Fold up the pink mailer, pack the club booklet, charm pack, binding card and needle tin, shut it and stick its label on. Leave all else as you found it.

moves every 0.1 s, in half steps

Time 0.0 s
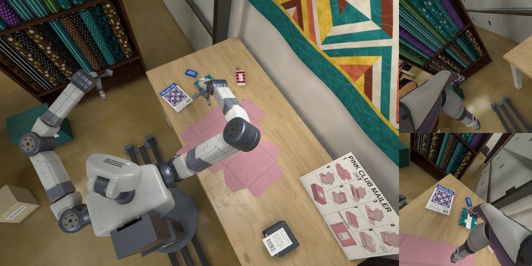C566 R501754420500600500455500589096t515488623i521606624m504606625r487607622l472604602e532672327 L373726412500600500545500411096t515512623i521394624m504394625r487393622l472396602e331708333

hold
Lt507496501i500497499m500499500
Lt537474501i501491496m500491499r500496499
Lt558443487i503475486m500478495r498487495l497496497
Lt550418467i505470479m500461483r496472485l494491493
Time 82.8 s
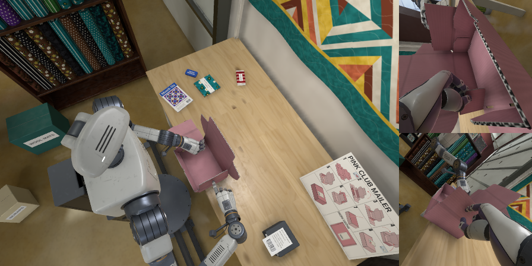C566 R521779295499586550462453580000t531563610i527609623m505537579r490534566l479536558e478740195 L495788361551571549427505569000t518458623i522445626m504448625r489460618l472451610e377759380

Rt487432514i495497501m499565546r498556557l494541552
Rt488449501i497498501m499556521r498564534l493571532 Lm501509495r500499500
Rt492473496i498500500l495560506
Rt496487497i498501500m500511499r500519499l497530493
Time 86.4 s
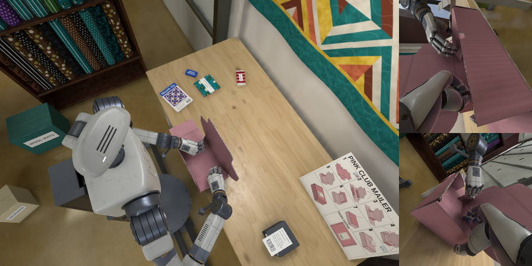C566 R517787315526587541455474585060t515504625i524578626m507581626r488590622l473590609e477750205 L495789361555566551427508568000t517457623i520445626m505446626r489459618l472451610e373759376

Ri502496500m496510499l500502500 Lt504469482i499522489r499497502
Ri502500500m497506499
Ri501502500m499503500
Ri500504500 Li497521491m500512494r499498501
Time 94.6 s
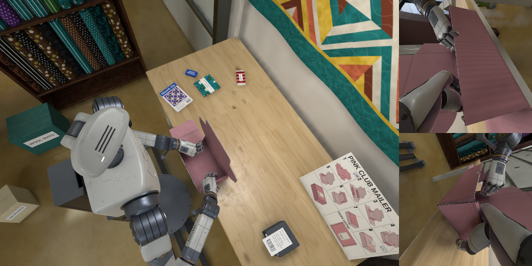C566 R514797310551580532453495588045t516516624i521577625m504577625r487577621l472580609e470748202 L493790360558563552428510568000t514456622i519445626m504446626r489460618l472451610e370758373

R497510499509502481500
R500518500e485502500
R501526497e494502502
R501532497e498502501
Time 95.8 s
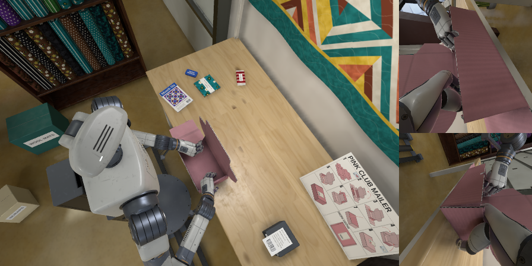C566 R513798311554578532454495589045t516517624i521576625m504577625r487577621l472579609e466749202 L493790360558563552428510568000t514456622i519445626m504445626r489459618l472451610e370758373

Rt501516501i501493501m499493502r498493502
Rt501515500i500493501m500492502r500492501
Rt501511499i500493500m500491500r501490500
Rt502519496i500493500m501490499r501490499
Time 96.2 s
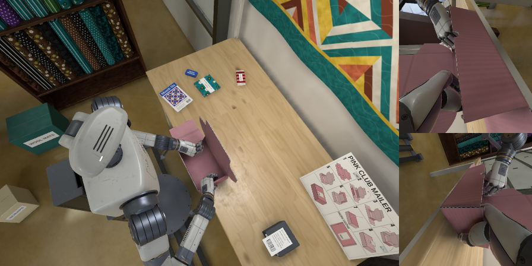C566 R514798311554578532455495589020t516531626i522567627m503566628r486566624l472568609e466749202 L493790360558563552428510568000t514456622i519445626m504445626r489459618l472451610e370758373

Rt502526492i499492499m500490497r501490498
Rt502529490i499492499
Rt501529490i499493499m500496499
Rm501497499r501497499
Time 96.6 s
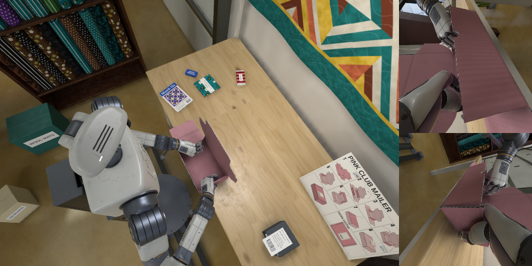C566 R514798310555578530457496590007t516535626i521557626m503557626r487557622l472568609e464750203 L493790360558563552428510568000t514456622i519445626m504445626r489459618l472451610e370758373

Rt500527490i500497499m501494498r501495498
Rt499525491i500496499m501492498r501493497
Rt498523491i500494498m501491497r501492497
Rt497522491i500494498m500491496r501491496
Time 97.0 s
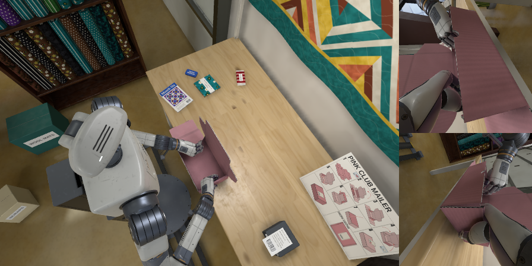C566 R514798310556578530457496590005t516535626i521555626m504555626r487556622l472568609e464750203 L493790360558563552428510568000t514456622i519445626m504445626r489459618l472451610e370758373

Rt501520493i499493497m500496497r500498499l500488500
Rt503534486i499487494m500492496r500497499l500483500
R504536499t505545477i498481491m501489494r501495498
hold
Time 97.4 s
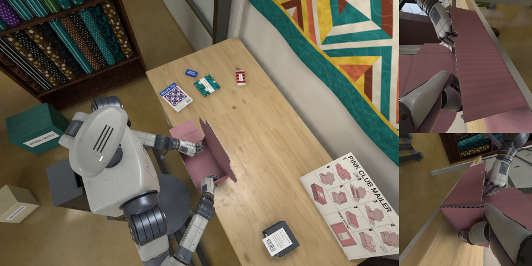C566 R514798310555578530456496590004t516535626i522553625m505554625r487555622l471555610e465750203 L493790360558563552428510568000t514456622i519445626m504445626r489459618l472451610e370758373

Rl502495498
Rl502495498
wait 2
Rt502524491i499491496m499495497r500498499l501498499
Rt499500500i500499500m500499500r500500501l500501500
Rt500498500i500502500m500502500r500502500l500502500
Rt500496500i500504500m501504500r500504500l500502500
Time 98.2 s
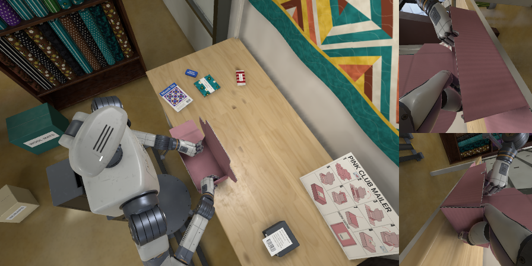C566 R514798310555577531455496589006t516533626i522553625m505554626r488555622l471555610e465749203 L493790360558563552428510568000t514456622i519445626m504445626r489459618l472451610e370758373

Rt500492498i501513500m501512500r500509499l500514500
Rt500482497i499518500m500522500r500520500l500519500
Rt499482498i499520501m499516500r500516500l501522499
Rt499490499i499514500m499512500r500511500l501513499
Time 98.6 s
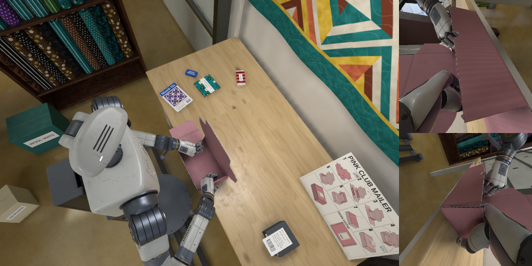C566 R514798311554578532455495589040t516517624i522571625m505573626r488573622l472574610e466749202 L493790360558563552428510568000t514456622i519445626m504445626r489459618l472451610e370758373

Rm499505500r500506500l501507499
hold
Rt500501501r500503500
Rt500501500
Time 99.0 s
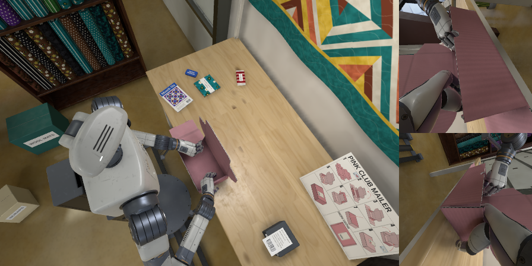C566 R514798311554578532455495589049t515514624i522578625m504578626r488579622l473581609e466749202 L493790360558563552428510568000t514456622i519445626m504445626r489459618l472451610e370758373

R506530498t500501500
R506522500
R508512504
R508504506
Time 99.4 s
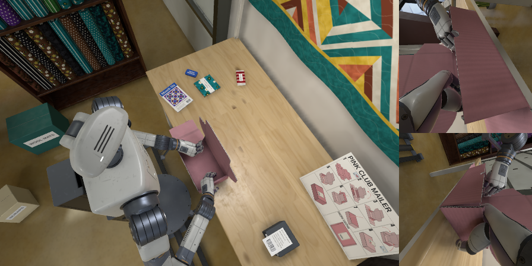C566 R514798311555577533454495589048t515515624i522578625m504578626r488579622l473581609e466749202 L493790360558563552428510568000t514456622i519445626m504445626r489460618l472451610e370758373

R506502506
R504502507
R502508506
R504516505
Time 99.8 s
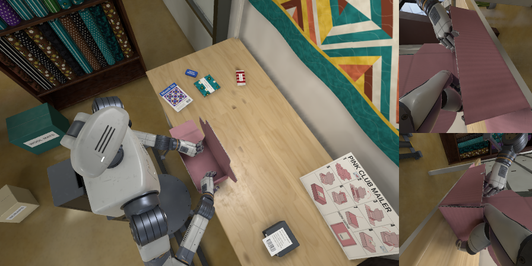C566 R514797312557575535453495588048t515515624i522578625m504578626r488579622l473581609e466749202 L493790360558563552427510568000t514456622i519444626m504445626r489460618l472451610e370758373

R503522501
R504526499
R504532499
R504538499
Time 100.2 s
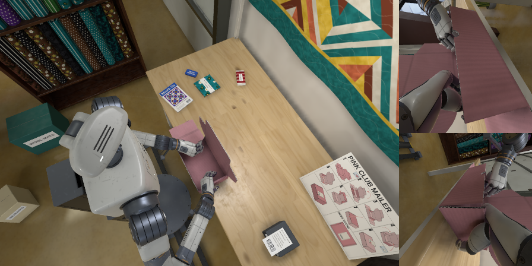C566 R514798312556575535453494588048t515515624i522578625m504578626r488579622l473581609e467749203 L493790360558563552427510568000t514456622i519445626m504445626r489460618l472451610e370758373

R504540499
R505538496501498496500
R507536496
hold
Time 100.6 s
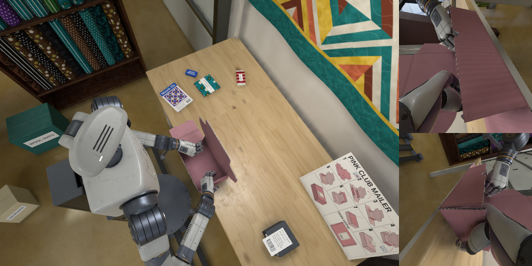C566 R513799312555577533454495589048t515515624i522578625m504578626r488579622l473581609e467750204 L493790360558563552428510568000t514456622i519445626m504445626r489459618l472451610e370758373

hold
R508536498
R508538498
R508542498
R508544498
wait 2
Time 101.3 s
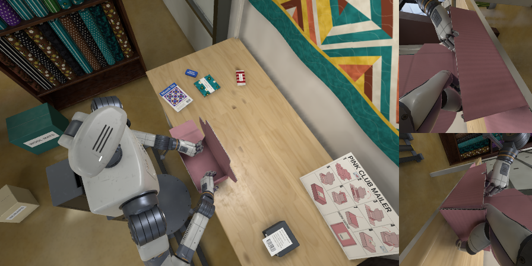C566 R513799312554578532454496589048t515515624i522578625m504578626r488579622l473581609e467750204 L493790360558563552428510568000t514456622i519445626m504445626r489459618l472451610e370758373

hold
R510534497i499500500
R510528497
R508526498
R508526498
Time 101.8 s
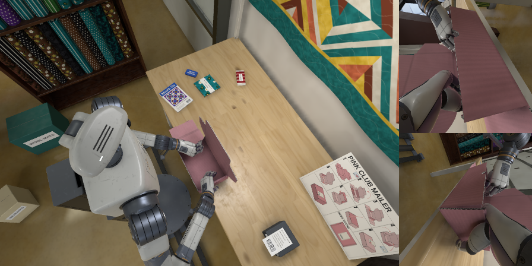C566 R513799312554578531455496589048t515515624i521579625m504578626r488579622l473581609e466750204 L493790360558563552428510568000t514456622i519445626m504445626r489459618l472451610e370758373

hold
hold
L500518500t504476488i501518493m501510495r499495503
L500514500499500504500t501492497i501506498m500504499r500498501
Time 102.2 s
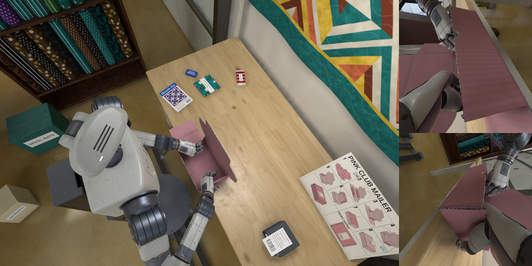C566 R514799312555577532454496589048t515515624i520579625m504578626r488579622l473581609e466750204 L493790360558563552427510568000t514456623i522444626m504445626r489459618l472451610e370758373

L498512501t500501500i499499500m500499500r500499500l500499500
L497508499t500503500i497497500m500497500r499496500l500496500
L491496490t500505500i499496499m500495499l499495500
L484484482499502503500t501518501i499484500m500486499r498475503l499480501
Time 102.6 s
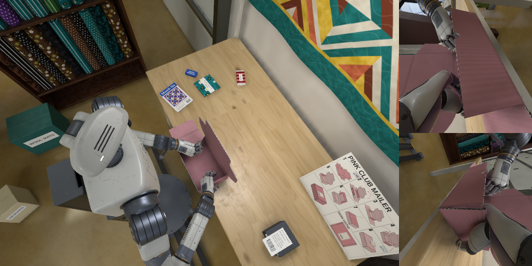C566 R514799312555577532454496589048t515515624i520579625m504578626r488579622l473581609e466750204 L492790360557564552427509568003t513459623i520441626m504442627r489458617l472447610e369757373

L476472476497502503500t501516501i500486498m500487498r499472503l500483500
L472466484492504507500t501512501i501491499m500492499r499474502
L474464498481506514500i501500499r501489501l501494499
L479466513471508522500m500501500r500498501
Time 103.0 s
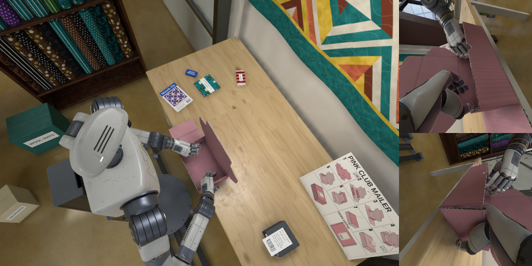C566 R514799312555577533454495589048t515515624i520579625m504578626r488579622l473581609e467750203 L485783356555571545429511570031t514475624i520429625m504430625r487428621l472429610e366754377

L484470522466510525500
L484472524466510525500
L487474525466510525500r500501500
L486474523466510525500
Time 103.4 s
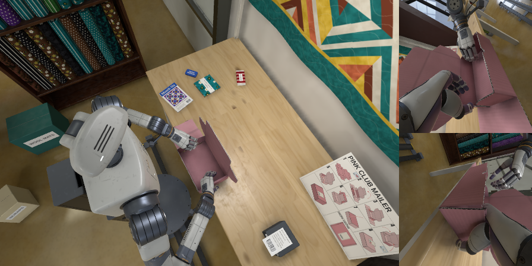C566 R514799312555577533454495589048t515515624i520579625m504578626r488579622l473581609e467750203 L481778360544587523432516571030t515476624i520430625m504431625r487430621l472428609e371747399

L487476525466510525500i501500500
L487478525466510525500
L487478525466510525500
L489478524466510525500e518426572
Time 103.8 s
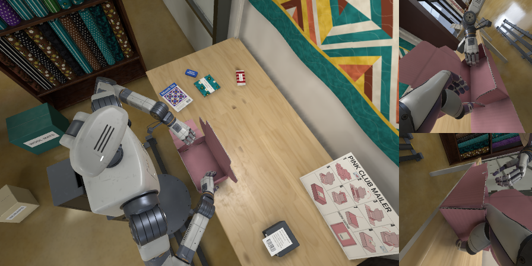C566 R514799312555577533454495589048t515515624i520579625m504578626r488579622l473581609e467750203 L477774364532595503433520572030t515476624i521430625m504431625r487430621l472428609e375733418

L489478524464510526500e516430558
L489478524465508523500e511440543
L495484516478506515500e506462525
L499494504490502507500
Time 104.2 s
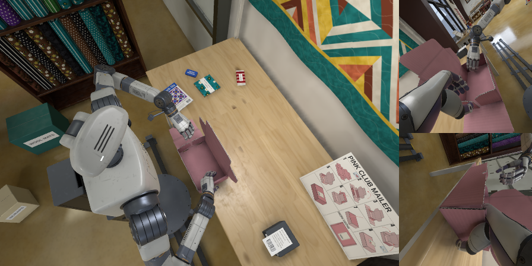C566 R514799312555577533454495589048t515515624i520579625m504578626r488579622l473581609e467750203 L474770368518597482434525571030t515476624i521430625m504431625r487430621l472428609e377722427

hold
hold
hold
hold
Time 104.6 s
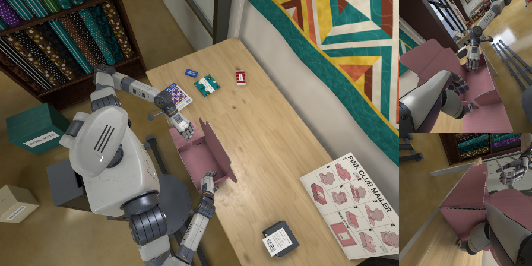C566 R514799312555577533454495589048t515515624i520579625m504578626r488579622l473581609e467749203 L474770367517597481434526571030t515476624i521430625m504431625r487430621l472428609e378722427

hold
L506502498
hold
L506502498
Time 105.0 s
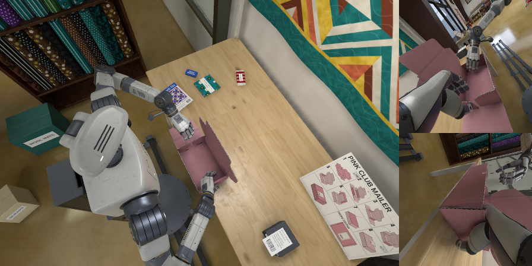C566 R514799312555577533454495589048t515515624i520579625m504578626r488579622l473581609e467749203 L474770367517597481434526571030t515476624i521430625m504431625r487430621l472428609e378722427

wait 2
Lt505498501i500496501m500499501
Lt529485498i501480501m500486504r500495501l500499500
Lt548465485i503455493m499459502r499477502l497489499
Lt546448468i505437475m500440492r497447493l493475495
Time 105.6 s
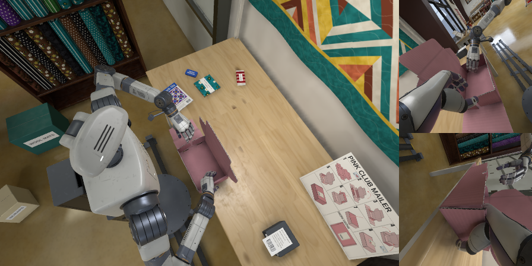C566 R514799312555577533454495589048t515515624i520579625m504578626r488579622l473581609e467749203 L474770367517597481434526571036t543463623i523409626m504414629r487423623l472426609e378722427

Lt520440457i504450474m500434475r496436478l489458482
Lt495452462i502475483m501457476r497455479l491462478
Lt486472479i501491492
Lt492492495i500498498m500497496l499491492
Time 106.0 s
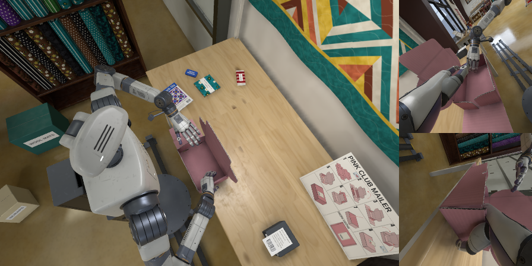C566 R514799312555577533454495589048t515515624i520579625m504578626r488579622l473581609e467749203 L474770367517597481434526571030t561400576i527360601m504350605r483360603l461381589e378722427

Lt496503506i501507506m500524516r500509507l500499499
Lt493512514i502514512m500580517r503554519l502518513
Lt484517516i502525518m501606478r506595493l510563513
Lt476519512i502521513m501580442r506588453l517581480
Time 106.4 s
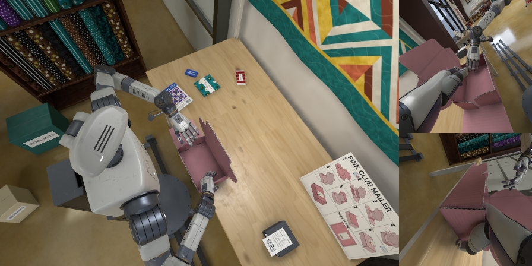C566 R514799312555577533454495589048t515515624i520579625m504578626r488579622l473581609e467749203 L474770367517597481434526571000t551409589i528373612m504428621r486416621l464403602e378722427

Lt481510504r504546439l514561457
Lt491506502i500508504r501509460l509522457
Lt498503501m500499493l503502482
Lt500503502r500500496l501500494
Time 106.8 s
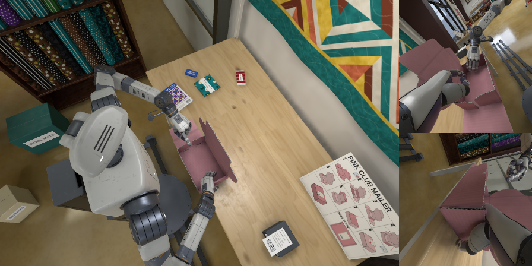C566 R514799312555577533454495589048t515515624i520579625m504578626r488579622l473581609e467749203 L474770367517597481434526571000t533420594i529389621m505460565r490462560l478463558e378722427

Ri501492501m499490500r499490500 Lt500502500l500499496
Ri502487499m499486497r499485497 Ll500499497
Ri501486498m500486496r499485497 Lt499500499
Ri500486497m501487496r501486496
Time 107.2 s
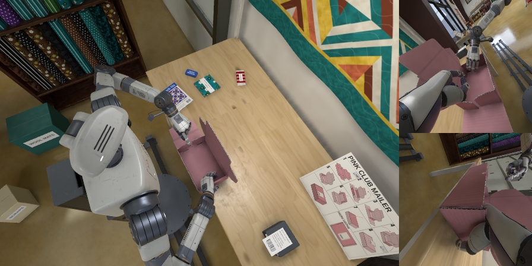C566 R514799312555577533454495589036t515515624i522567625m504565623r487565620l472581609e467749203 L474770367517597481434526571000t533422594i529390622m505459564r490462558l478463555e378722427

Ri499488497m501489497r501488497
Ri499489497m500489497r501489497
Ri499489497m500489496r501489496 Lt501500500
Ri499490497m500490496r501490496
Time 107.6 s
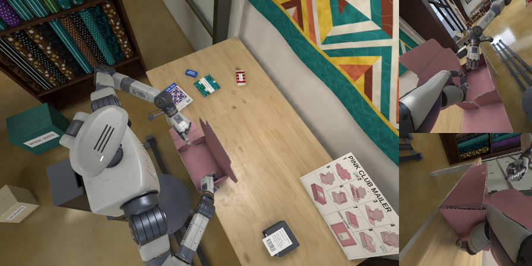C566 R514799312555577533454495589022t515515624i521552621m504552619r488551616l472581609e467749203 L474770367517597481434526571000t532422594i529390622m505459564r490462558l478463555e378722427

Ri499491497
Rm501495498r501494497
Ri500495497m501494497r502493496
Ri500493496m500494496r501492496
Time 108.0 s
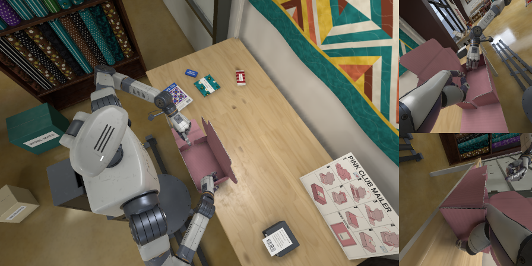C566 R514799312555577533454495589014t515515624i520544618m505544616r489544613l472581609e467750203 L474770367517597481434526571000t533422594i529390622m505459564r490462558l478463555e378722427

Ri500493496m500495496r500493496
Ri500496498m500499498r500497499
R504528499i500501501m500503502r500503502
R504530499i501504503m500504503r499507504
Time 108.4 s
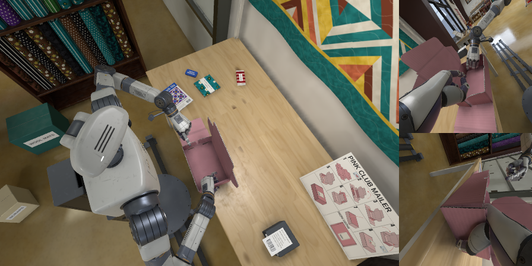C566 R514799312555577533454495588011t515515624i521540616m505541613r490538610l473581609e467749203 L474770367517597481434526571000t533422594i529390622m505459564r490462558l478463555e378722427

R504534499i501507504
R505536496i500505502m500502501r499503501
R505538496i499501500
R505540496
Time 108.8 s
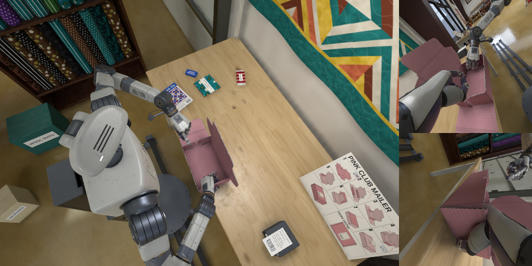C566 R514799312555577532454496589015t515514624i521546619m505544616r489544613l473581609e467750204 L474770367517597481434526571000t533422594i529390622m505459564r490462558l478463555e378722427

Ri500498499
R506540498
hold
hold
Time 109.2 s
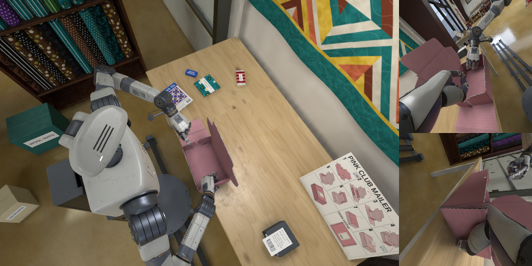C566 R514799312554578531454496589014t515515624i521544618m505545616r489544613l472581609e467750204 L474770367517597481434526571000t533422594i529390622m505459564r490462558l478463555e378722427

hold
Rt500508500i500528507m499528509r498526509l500494500
Rt500510500r499525508
Rt500510500i500523505r500521506l500496500
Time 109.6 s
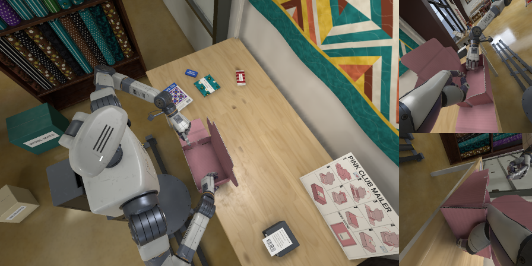C566 R514799312555578531455496589030t515517624i521560623m504565624r487562620l472577609e467750204 L474770367517597481434526571000t533422594i529390622m505459564r490462558l478463555e378722427

Rt500509500i500515503r500510502l500498500
Rt500509500i501513503m500502501r500505501
Rt500509499i501515503
Ri502515502
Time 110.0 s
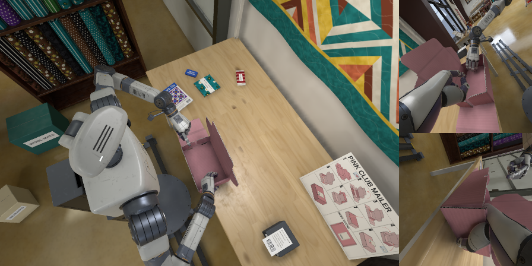C566 R514799312555577531455496589035t515520625i520567624m504573625r487572622l472575609e466750204 L474770367517597481434526571000t533422594i529390622m505459564r490462558l478463555e378722427

Ri502516502r500501500
Rt500508498i502514502
Ri503513502
R504538499t499508498i503513502
R507532496508498491500
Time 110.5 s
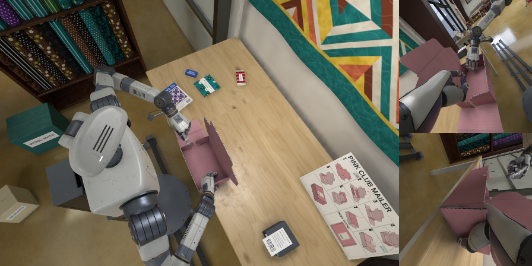C566 R514799312556577531456496589036t516521624i520571625m504573626r487573622l472575609e466750204 L474770367517597481434526571000t533422594i529390622m505459564r490462558l478463555e378722427

R508526493508500491500
R510522493508502493500
R510516493506502494500t499505499i503510501
R510510491505502494500i503508501
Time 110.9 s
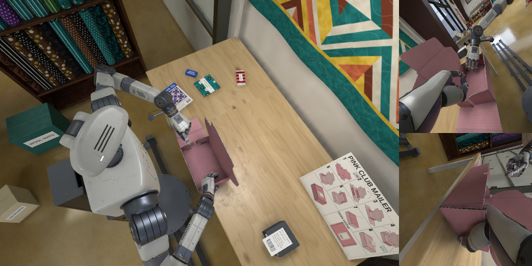C566 R515799311558576530459495591035t515525624i521578626m504573626r487573622l472575609e463750204 L474770367517597481434526571000t533422594i529390622m505459564r490462558l478463555e378722427

R510506491505502494500t499502500i502505501
R510502491503504495500t500499500i502502500
R510496491503504495500i500499500e488498495
R509492489t501502500i499509499m500498500r500502500l500502500e495494491
